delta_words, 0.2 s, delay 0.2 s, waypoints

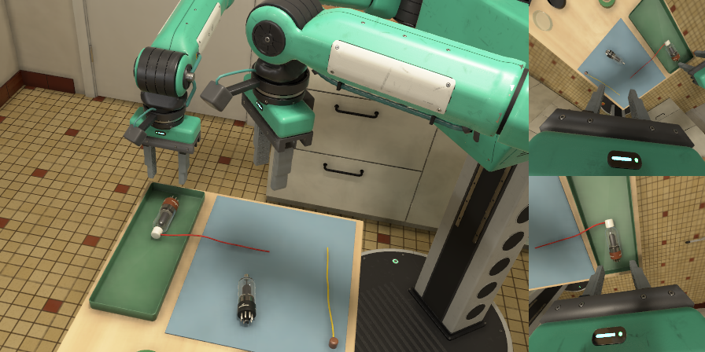R -121 661 780, 0 100 0, -98 0 21, 48. L 48 479 589, 1 100 1, -43 0 90, 45. Camera 755, 5 64 77, 100 -8 0

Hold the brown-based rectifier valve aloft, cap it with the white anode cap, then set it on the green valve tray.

R up 58 tipaway 0 L right 0 tipaway 0
